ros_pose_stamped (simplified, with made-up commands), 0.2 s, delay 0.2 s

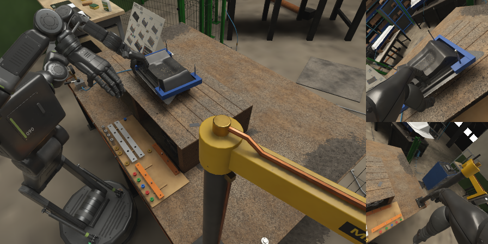R 429 71 639, 0 0 -100, 100 0 0, 96, tips 15 -12 123, 21 106 124, 4 106 125, -13 107 122, -28 104 102. L 279 508 377, -3 -3 -100, -64 -77 4, 33, tips 15 -23 125, 23 -70 125, 7 -70 125, -10 -40 66, -21 -39 59. Base. Camera 885 -399 1090, -27 63 -73, 94 33 -5
right_pose: {position: {x: 0.4294, y: 0.0709, z: 0.6391}, orientation: {x: 0.707, y: 0.707, z: -0.003, w: 0.000}}
right_gripper: {position: 0.0960}
right_thumb: {thumb_x: 0.0149, thumb_y: -0.0120, thumb_z: 0.1231}
right_index: {index_x: 0.0211, index_y: 0.1056, index_z: 0.1242}
right_middle: {middle_x: 0.0039, middle_y: 0.1063, middle_z: 0.1253}
right_ring: {ring_x: -0.0126, ring_y: 0.1067, ring_z: 0.1216}
right_little: {little_x: -0.0282, little_y: 0.1043, little_z: 0.1022}
left_pose: {position: {x: 0.2791, y: 0.5080, z: 0.3769}, orientation: {x: 0.940, y: -0.340, z: -0.011, w: 0.020}}
left_gripper: {position: 0.0325}
left_thumb: {thumb_x: 0.0150, thumb_y: -0.0227, thumb_z: 0.1246}
left_index: {index_x: 0.0234, index_y: -0.0700, index_z: 0.1251}
left_middle: {middle_x: 0.0067, middle_y: -0.0704, middle_z: 0.1252}
left_ring: {ring_x: -0.0098, ring_y: -0.0403, ring_z: 0.0660}
left_little: {little_x: -0.0211, little_y: -0.0388, little_z: 0.0595}
base: {forward: 0.0000, left: 0.0000, turn_left: 0.000}

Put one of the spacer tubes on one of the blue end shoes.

right_pose: {position: {x: 0.4299, y: 0.0708, z: 0.6389}, orientation: {x: 0.707, y: 0.707, z: -0.003, w: 0.000}}
left_pose: {position: {x: 0.3140, y: 0.4267, z: 0.3244}, orientation: {x: 0.876, y: -0.482, z: -0.008, w: 0.016}}
left_gripper: {position: 0.0323}
left_thumb: {thumb_x: 0.0151, thumb_y: -0.0224, thumb_z: 0.1246}
left_index: {index_x: 0.0239, index_y: -0.0698, index_z: 0.1250}
left_middle: {middle_x: 0.0066, middle_y: -0.0705, middle_z: 0.1252}
left_ring: {ring_x: -0.0098, ring_y: -0.0404, ring_z: 0.0661}
left_little: {little_x: -0.0210, little_y: -0.0395, little_z: 0.0586}
base: {forward: 0.0000, left: -0.0002, turn_left: 0.000}
